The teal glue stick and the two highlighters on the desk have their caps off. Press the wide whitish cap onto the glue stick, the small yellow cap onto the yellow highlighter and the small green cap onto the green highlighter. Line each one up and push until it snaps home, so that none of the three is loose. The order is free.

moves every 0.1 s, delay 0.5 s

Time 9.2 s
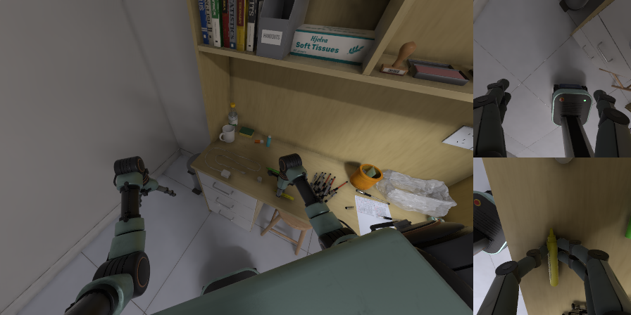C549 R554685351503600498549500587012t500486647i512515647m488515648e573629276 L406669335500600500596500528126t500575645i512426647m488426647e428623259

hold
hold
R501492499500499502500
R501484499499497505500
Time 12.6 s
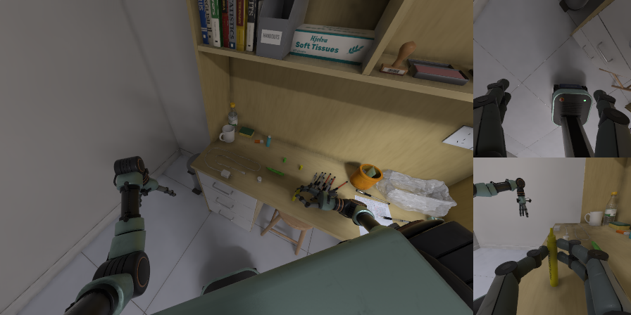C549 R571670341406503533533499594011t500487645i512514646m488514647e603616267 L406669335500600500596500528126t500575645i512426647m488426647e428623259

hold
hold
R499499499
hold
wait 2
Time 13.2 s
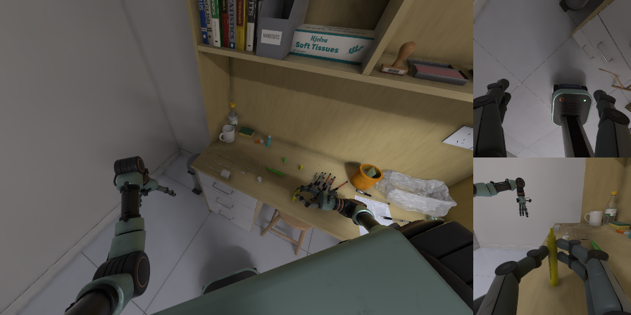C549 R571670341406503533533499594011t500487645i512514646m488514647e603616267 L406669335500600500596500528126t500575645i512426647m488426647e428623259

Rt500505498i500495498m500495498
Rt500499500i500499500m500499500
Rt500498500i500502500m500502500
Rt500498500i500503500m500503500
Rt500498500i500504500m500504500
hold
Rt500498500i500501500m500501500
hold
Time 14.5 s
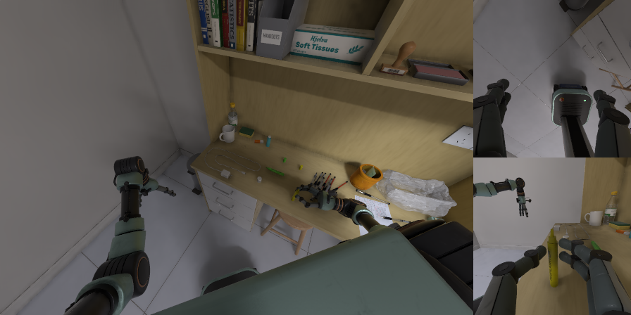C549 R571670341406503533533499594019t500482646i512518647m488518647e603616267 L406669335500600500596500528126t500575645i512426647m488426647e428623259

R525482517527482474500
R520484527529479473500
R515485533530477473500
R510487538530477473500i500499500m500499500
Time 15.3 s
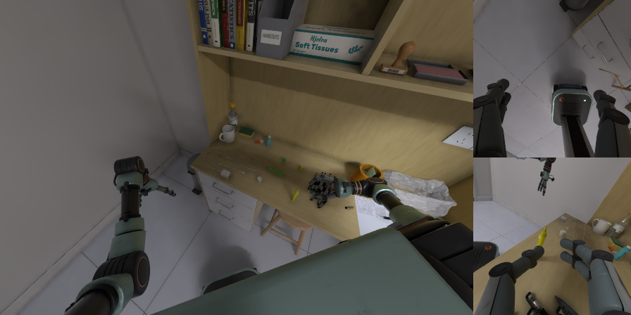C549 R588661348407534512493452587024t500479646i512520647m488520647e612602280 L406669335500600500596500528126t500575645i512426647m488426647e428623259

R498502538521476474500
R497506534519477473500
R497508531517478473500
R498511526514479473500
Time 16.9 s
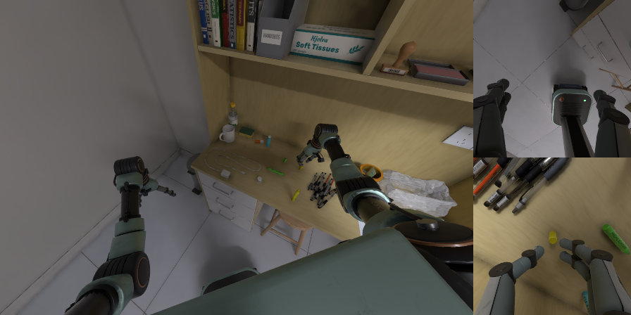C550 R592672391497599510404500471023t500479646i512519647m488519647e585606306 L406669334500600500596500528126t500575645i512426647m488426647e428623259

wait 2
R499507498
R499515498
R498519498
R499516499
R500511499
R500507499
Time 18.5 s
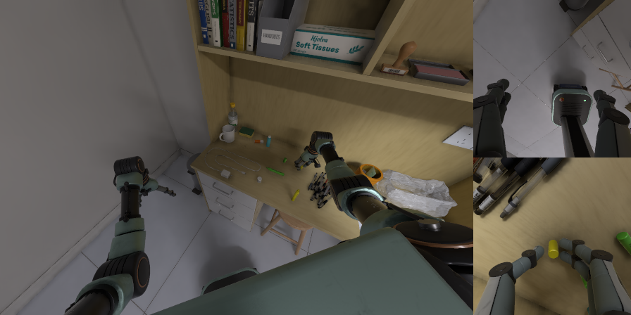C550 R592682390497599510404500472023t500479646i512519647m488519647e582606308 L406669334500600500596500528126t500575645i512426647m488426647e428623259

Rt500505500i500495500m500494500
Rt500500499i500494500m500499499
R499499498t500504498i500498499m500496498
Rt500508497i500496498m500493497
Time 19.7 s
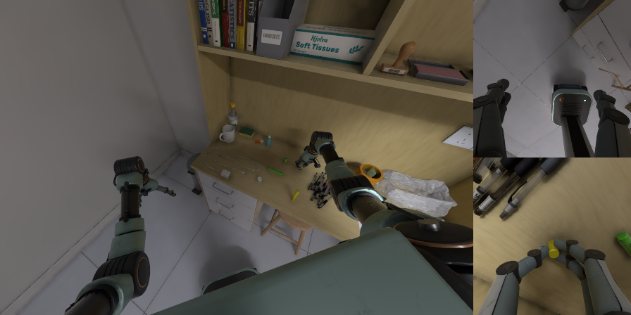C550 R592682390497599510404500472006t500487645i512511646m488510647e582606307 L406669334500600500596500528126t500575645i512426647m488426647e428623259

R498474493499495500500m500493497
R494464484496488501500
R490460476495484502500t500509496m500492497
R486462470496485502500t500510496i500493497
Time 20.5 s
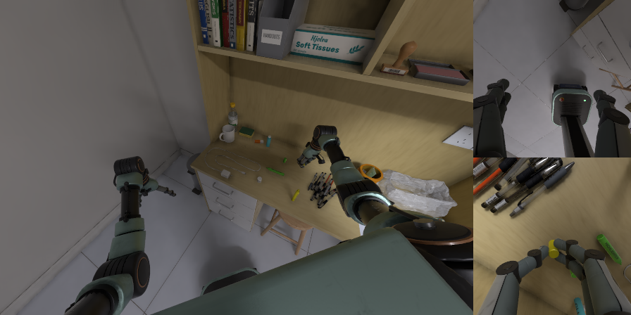C550 R589668385495600505409497458006t500487645i512510646m488510647e588608302 L406669334500600500596500528126t500575645i512426647m488426647e428623259

R477477453500491502500
R476482452501491502500
R477491455502491502500
R481502464504492502500
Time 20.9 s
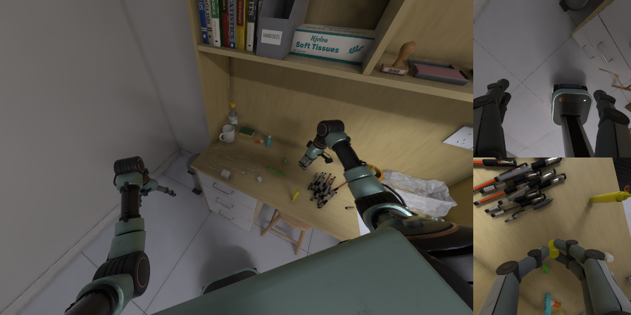C550 R582655369492600501418494443005t500488645i512510646m488510647e600608291 L406669334500600500596500528126t500575645i512426647m488426647e428623259

R486509475504494502500
R492511486
R497508495500499501500
R499504498
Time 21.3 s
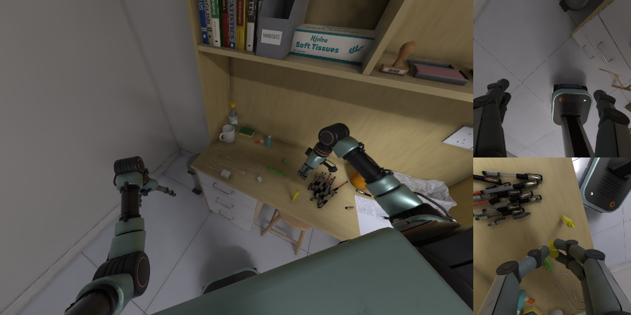C549 R572648350491600502427494432005t500488645i512510646m488510647e614599279 L406669334500600500596500528126t500575645i512426647m488426647e428623259

R500501499
hold
hold
hold
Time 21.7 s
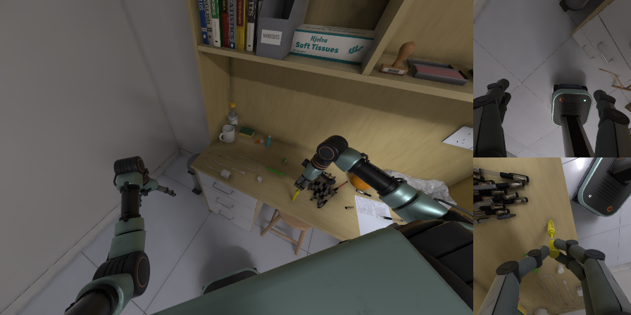C549 R568652344489599505431496428005t500488645i512510646m488510647e618597274 L406669335500600500596500528126t500575645i512426647m488426647e428623259

R502499498499500498500
R504501497498500497500
R503503497
R502505498
R500507498
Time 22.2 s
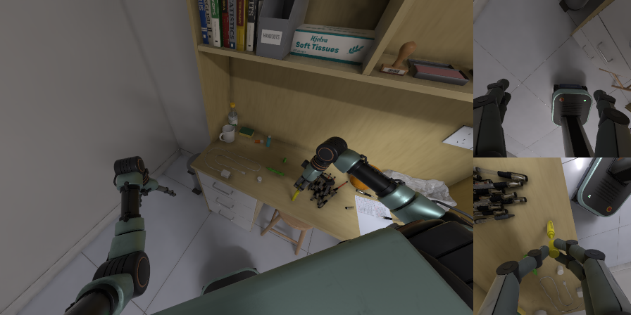C549 R568653343489599504431495428005t500488645i512510646m488510647e618597274 L406669335500600500596500528126t500575645i512426647m488426647e428623259

R500506498
R500504498
hold
R499500499
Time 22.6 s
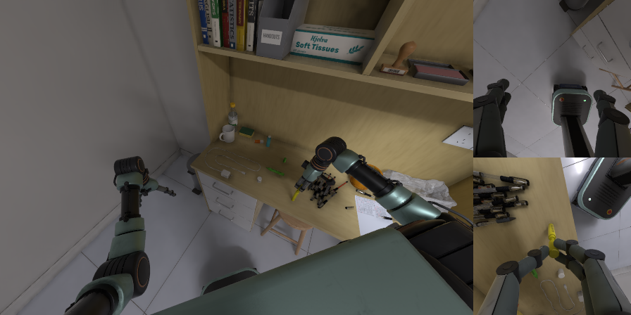C549 R570654343491600502431496428005t500488645i512510646m488510647e617599274 L406669334500600500596500528126t500575645i512426647m488426647e428623259

hold
hold
hold
hold
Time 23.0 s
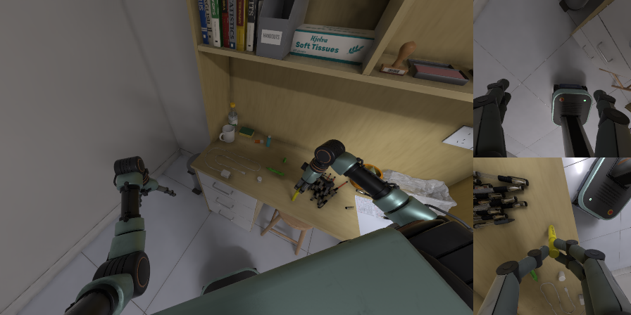C549 R570657343491600502431496428005t500488645i512510646m488510647e616601273 L406669334500600500596500528126t500575645i512426647m488426647e428623259

R500499499
R500501499
R500502499
R500503499
R500503499
R500504498
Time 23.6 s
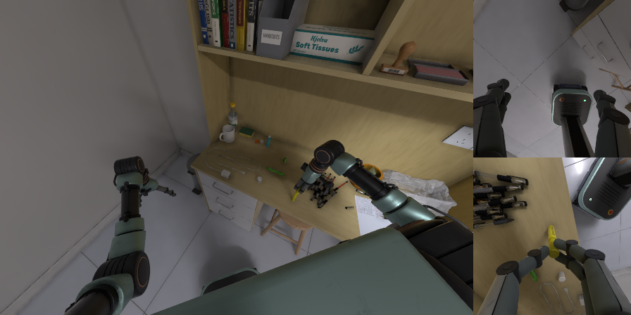C549 R570657343491600502431496428005t500488645i512510646m488510647e615602273 L406669334500600500596500528126t500575645i512426647m488426647e428623259

R500504498
hold
R500501499
R500499499
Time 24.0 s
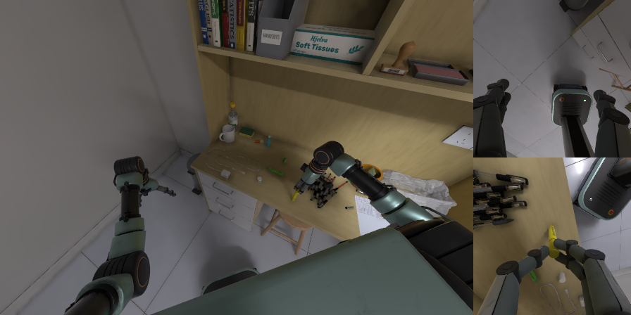C549 R570659343491600502431496428005t500488645i512510646m488510647e614603272 L406669334500600500596500528126t500575645i512426647m488426647e428623259

hold
hold
hold
hold
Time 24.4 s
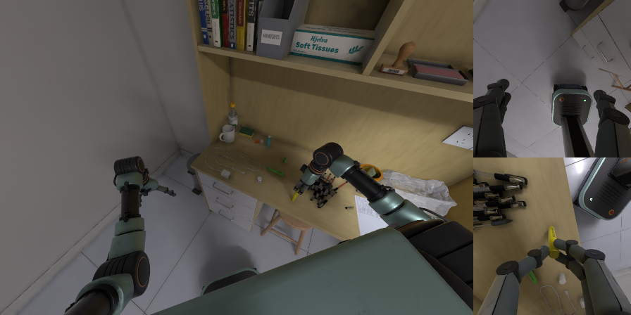C549 R570660343491600503431496428005t500488645i512510646m488510647e614604272 L406669335500600500596500528126t500575645i512426647m488426647e428623259

hold
Rt500505498i500496499m500496499
Rt500501500i500499500m500499500
Rt500499500i500501500m500501500
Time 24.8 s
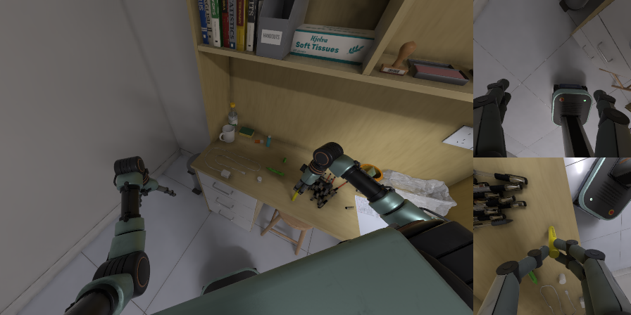C549 R570659343491600502431496428005t500488645i512510646m488510647e614603272 L406669335500600500596500528126t500575645i512426647m488426647e428623259

Rt500497500i500503500m500503500
Rt500497500i500503500m500503500
hold
Ri500502500m500503500
hold
R499501499t500494500i500507500m500507500
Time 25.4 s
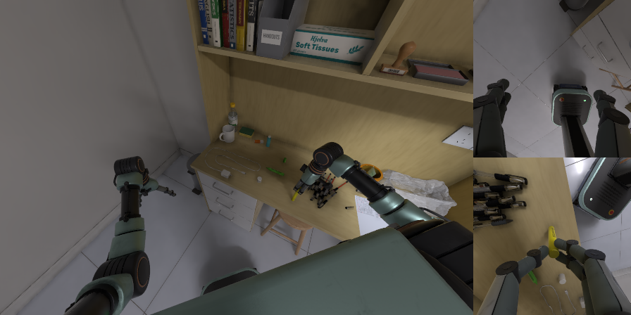C549 R570659343491600502431496428010t500485645i512512647m488512647e614603272 L406669335500600500596500528126t500575645i512426647m488426647e428623259

R499505499500500499500t500487500i500514500m500513499
R499512498500500498500
R499520498500500497500
R499527498499500496500
R498529499499500495500i500501500
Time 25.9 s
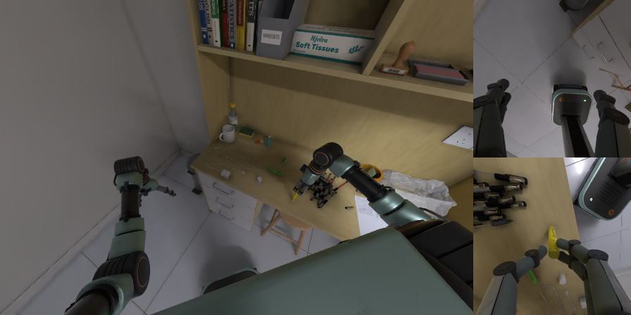C549 R570660343491600502431496428014t500484646i512515647m488515647e614604272 L406669334500600500596500528126t500575645i512426647m488426647e428623259

R498528499499500495500
R499523498
R500515498500500498500
R500507498
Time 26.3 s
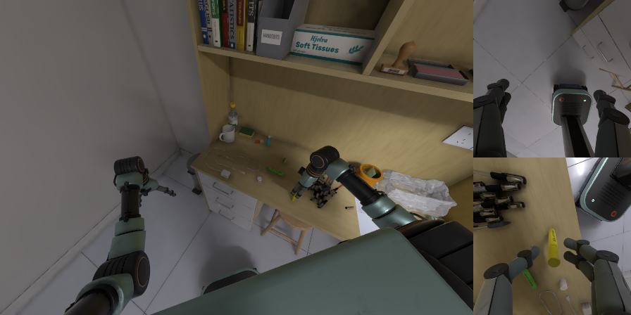C549 R570667343494600502431497428039t500471646i512527647m488527646e606612269 L406669334500600500596500528126t500575645i512426647m488426647e428623259

hold
hold
hold
hold
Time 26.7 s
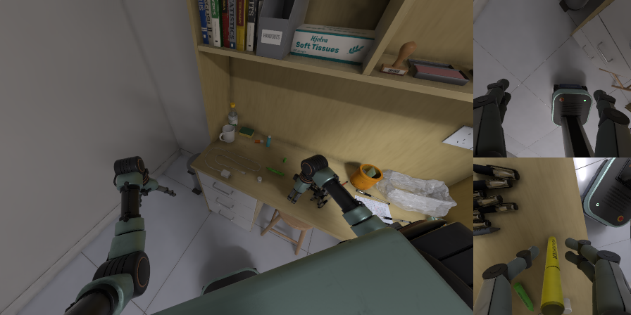C550 R570678342500600500431500428040t500471646i512528647m488528646e597620267 L406669334500600500596500528126t500575645i512426647m488426647e428623259

R500501499
R500503499
R499504499
R499504498
R500504497
R500506496
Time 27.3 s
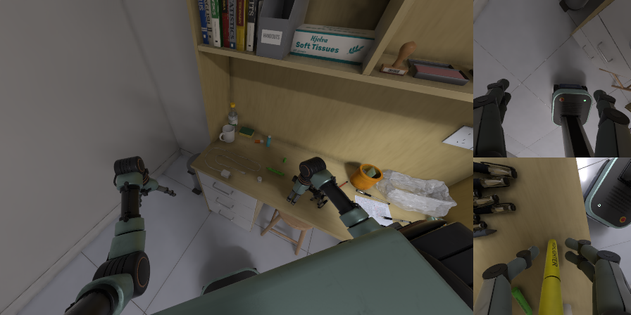C549 R569679342501600500431501428040t500471646i512528647m488528646e597620267 L406669334500600500596500528126t500575645i512426647m488426647e428623259

R500507496
R501509495
R501511495
R501513495
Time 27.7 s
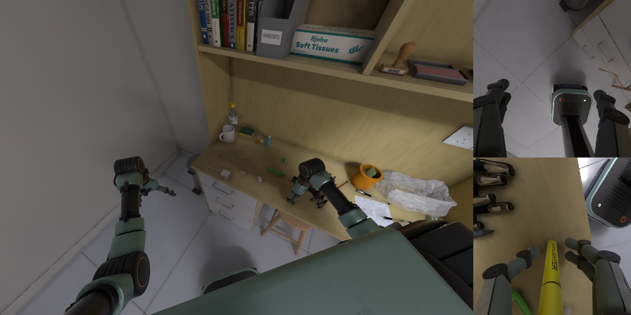C549 R569681342500600501431501428040t500471646i512528647m488528646e596621267 L406669335500600500596500528126t500575645i512426647m488426647e428623259

R502515495
R502517494
R503519493
R503521493
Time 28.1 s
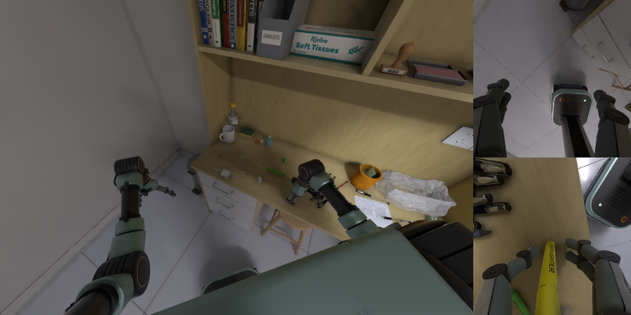C549 R569681342500600501431501427040t500471646i512528647m488528646e596621267 L407669335500600500596500528126t500575645i512426647m488426647e429623260

R502501502500500500500
L502500502
hold
hold
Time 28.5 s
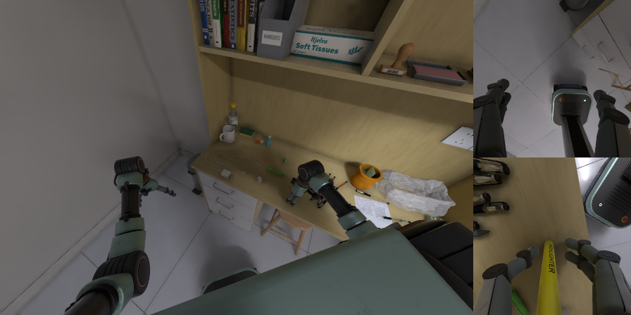C549 R569682342501600502431502427040t500471646i512528647m488528646e596622267 L407669335500600500596500528126t500575645i512426647m488426647e429623261

hold
L500499498
R501503499
hold
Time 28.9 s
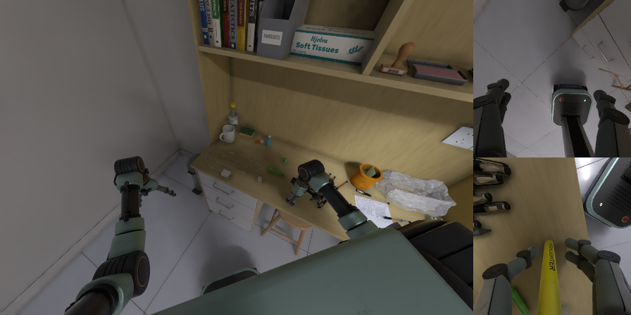C549 R568681342501600502432502427040t500471646i512528647m488528646e595621266 L406669335500600500596500528126t500575645i512426647m488426647e428623259

R501502499
R501500499
R501495499 L500499499
R501487499
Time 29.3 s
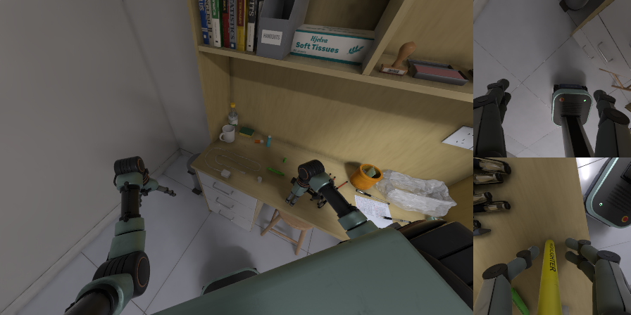C549 R568681342501600502432502427040t500471646i512528647m488528646e596621266 L406669335500600500596500528126t500575645i512426647m488426647e428623260

R500481500499500501500
R499479501498501503500
R497477505496504507500
R495472509492508512500
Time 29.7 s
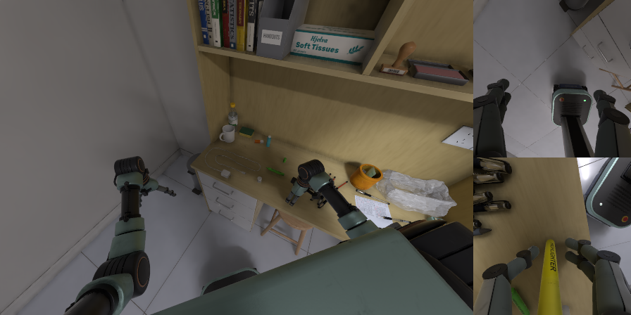C549 R568681342501600502431502427040t500471646i512528647m488528646e596621266 L406669335500600500596500528126t500575645i512426647m488426647e428623259

R496468512488512517500
R499467511485516519500
R504469508482520519500
R508473503479524519500
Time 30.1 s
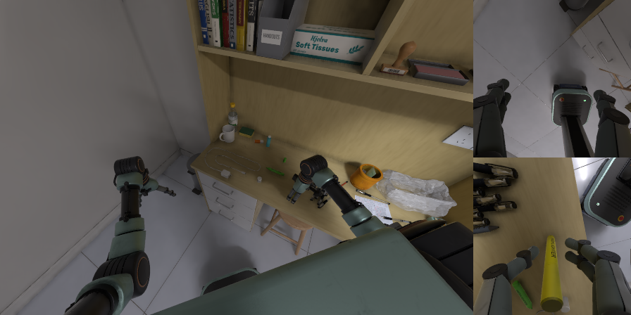C549 R568673342497600500431498428040t500471646i512528647m488528646e601617270 L406669334500600500596500528126t500575645i512426647m488426647e428623259

R512480498477527517500
R517487495474531516500
R519494492472532514500
R521499490470533513500
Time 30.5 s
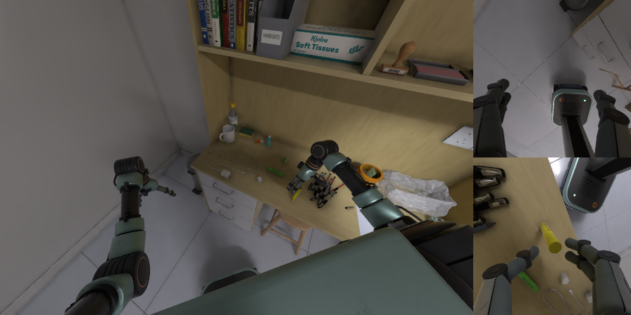C550 R567661347472595485422468446040t500471646i512528647m488528646e607607281 L406669334500600500596500528126t500575645i512426647m488426647e428623259

R520504489470532512500
R519509487468533512500
R515513488469532512500
R511516488469532513500
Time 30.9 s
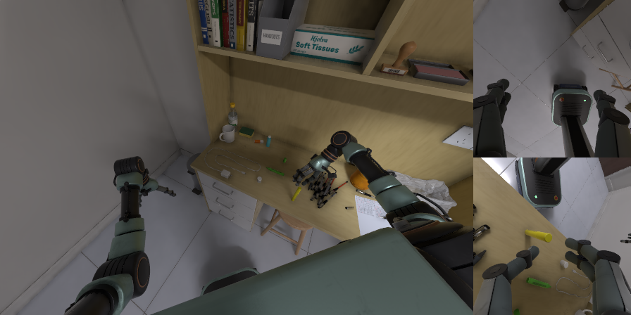C550 R572653346441576473421438498040t500471646i512528647m488528646e612601283 L406669334500600500596500528126t500575645i512426647m488426647e428623259

R506517490470530514500
R502519491471530516500
R495518495475528517500t500505500i500495500m500496500
R488518497477526518500
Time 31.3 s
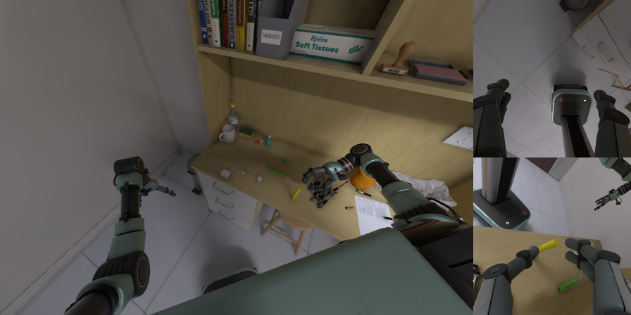C550 R581656342414547481453443567040t500471646i512528647m488528646e613601280 L406669334500600500596500528126t500575645i512426647m488426647e428623259

R483515499482522517500t500505500i500495500m500496500
R481512500487519515500t500504500i500496500m500496500
R482508501491514511500t500503499m500499500
R485503502496507506500t500501500m500498500
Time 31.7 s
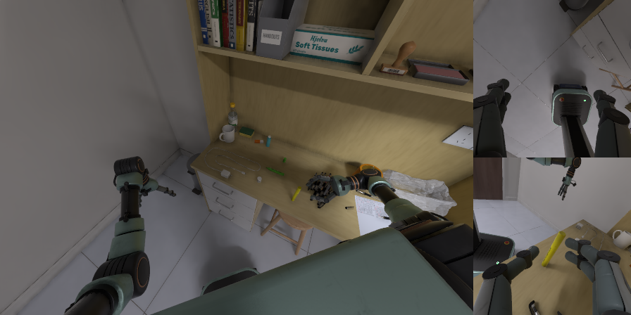C549 R582663339403525503495469595040t500471646i512528647m488528646e610607275 L406669334500600500596500528126t500575645i512426647m488426647e428623259

R489500502t500503499i500498499
R494500501t500506499i500496499m500496500
R498499500500500500500t500499500i500500501m500499500
Rt500498501i500501501
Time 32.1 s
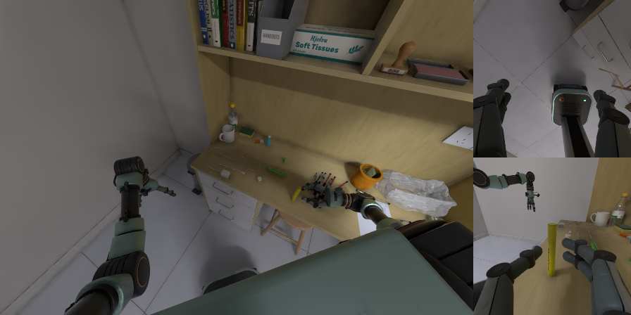C549 R575668340405506530529496596028t500477646i512522647m488523646e605614267 L406669334500600500596500528126t500575645i512426647m488426647e428623259

hold
hold
hold
hold
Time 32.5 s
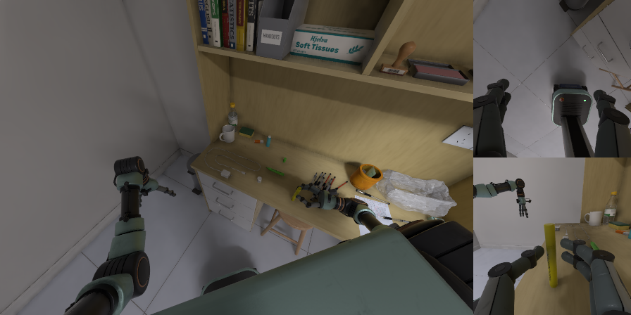C549 R572669341406503533533500594022t500481645i512519646m488521646e604615267 L406669334500600500596500528126t500575645i512426647m488426647e428623259

R499499499
R498499499t500505500i500495500m500497501
Rt500506500i500494500m500496501
Rt500506500i500494500m500495500
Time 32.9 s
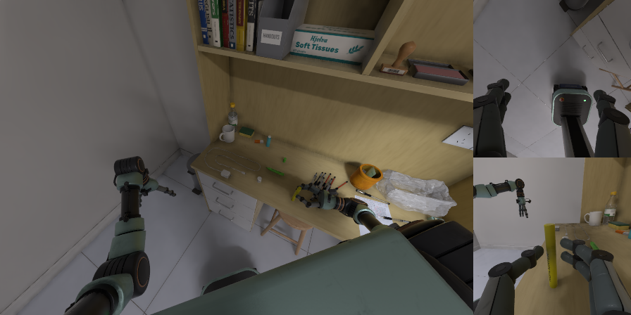C549 R572669342406503533533500594026t500478646i512521647m488521646e604615267 L406669335500600500596500528126t500575645i512426647m488426647e428623259

Rt500506500i500494500m500494500
Rt500506500i500494500m500494500
Rt500501500i500498500m500494500
Rt500502499i500497499m500498499
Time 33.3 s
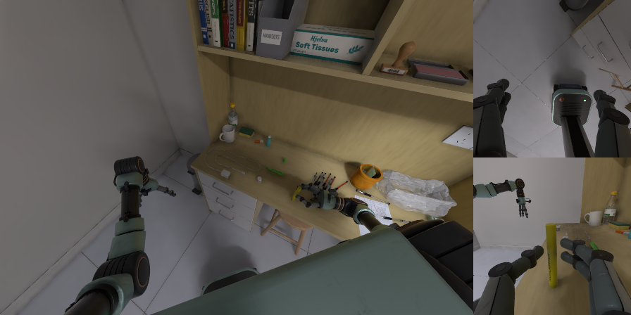C549 R571669342406503533533500594020t500481646i512518647m488519647e604615267 L406669334500600500596500528126t500575645i512426647m488426647e428623259

Rt500507497i500494497m500496498
Rt500512495i500491496m500494497
Rt500514494i500490496m500492497
Rt500512495
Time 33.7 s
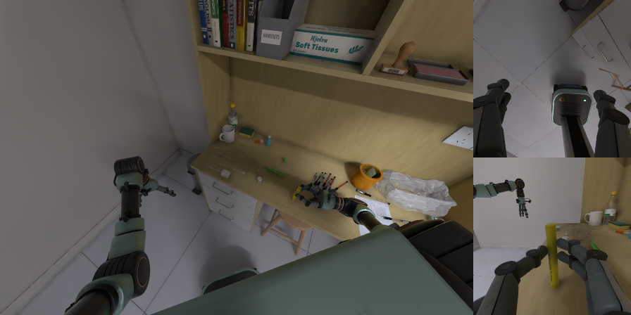C549 R571669342406503533533500594012t500485646i512514648m488515647e604615267 L406669334500600500596500528126t500575645i512426647m488426647e428623259

hold
hold
R500492499499499499500
R500485499498497498500
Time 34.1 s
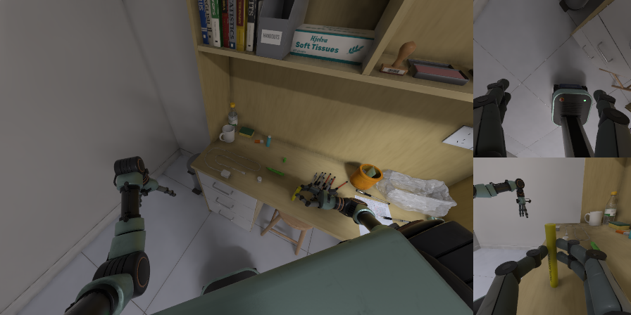C549 R571669342406503533533500594010t500486646i512513647m488513647e604615267 L406669334500600500596500528126t500575645i512426647m488426647e428623259

R498483500493491493500
R495486502488485488500
R493489505486484483500
R490492506486485480500
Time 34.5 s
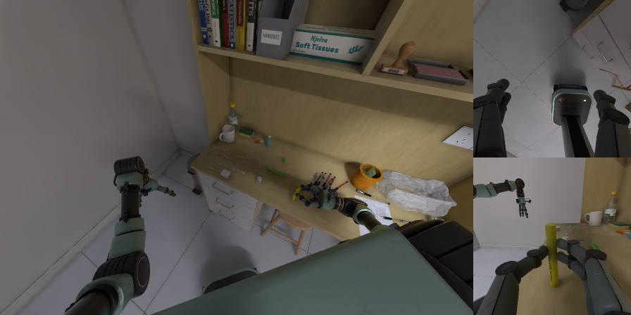C549 R571669342406503533533500594010t500487645i512513647m488513647e605614266 L406669334500600500596500528126t500575645i512426647m488426647e428623259

R487495506487487478500
R486497507489489477500
R484499507490491475500
R483502507491494473500
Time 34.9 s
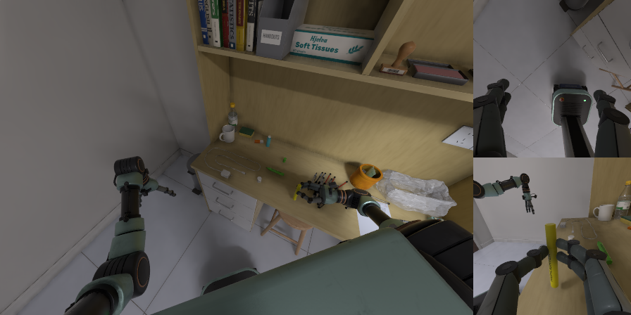C549 R570664342403519517519509598010t500487646i512513647m488513647e611608269 L406669335500600500596500528126t500575645i512426647m488426647e428623259

R483506507493497472500
R484508507495499472500
R485510506497502472500
R486512506499504472500
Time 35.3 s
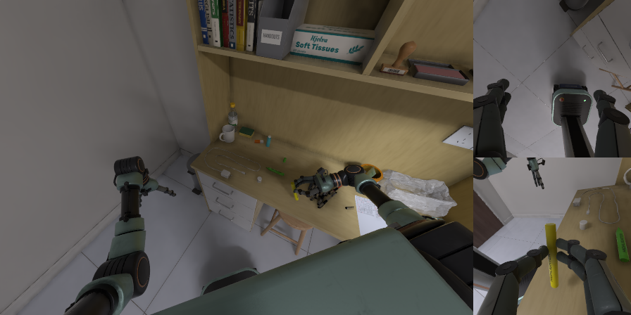C549 R565663345414550493506523597010t500487645i512513647m488513647e611606275 L406669334500600500596500528126t500575645i512426647m488426647e428623259

R488514505501506473500
R488515504502508473500
R491517502503509475500
R494518502505510477500
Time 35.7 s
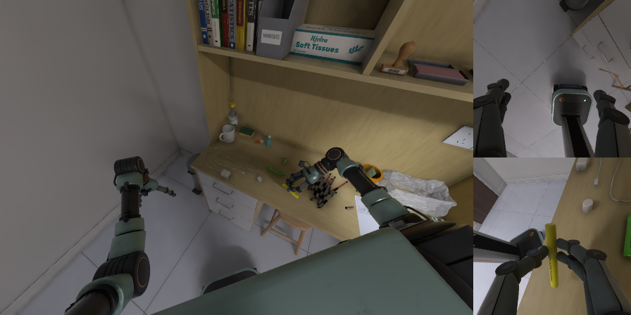C550 R559667348441579484513529595010t500487645i512513647m488513647e603612279 L406669334500600500596500528126t500575645i512426647m488426647e428623259

R497518501506511479500
R499516500505510483500
R500514499504506489500
R500511499502503494500
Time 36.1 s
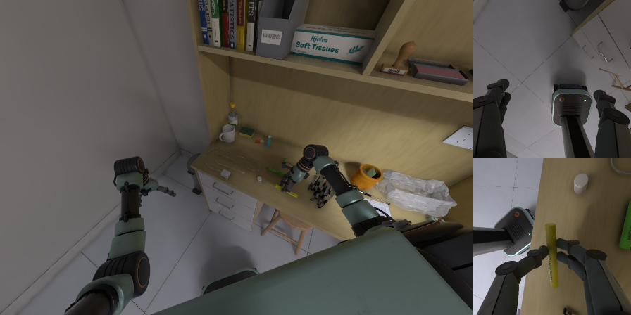C550 R555673350473596489532519593010t500487645i512513647m488513647e588622279 L406669334500600500596500528126t500575645i512426647m488426647e428623259

R500507499
R500504499
R501502499
hold
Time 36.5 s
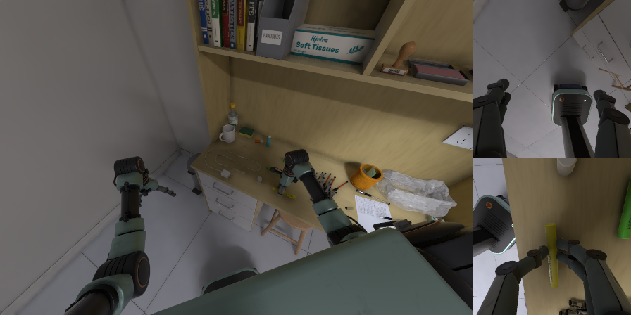C549 R554681352499600498548502588010t500487645i512513647m488513647e575628276 L406669334500600500596500528126t500575645i512426647m488426647e428623259

hold
hold
hold
hold
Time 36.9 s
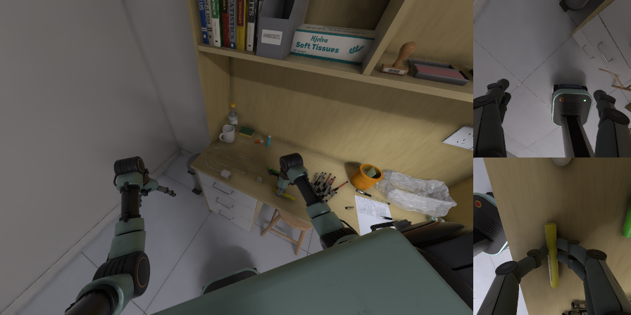C550 R554684351502600499549500587010t500487645i512513647m488513647e574629275 L406669334500600500596500528126t500575645i512426647m488426647e428623259

hold
R500499500
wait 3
R498494500
R495491503
R489492508
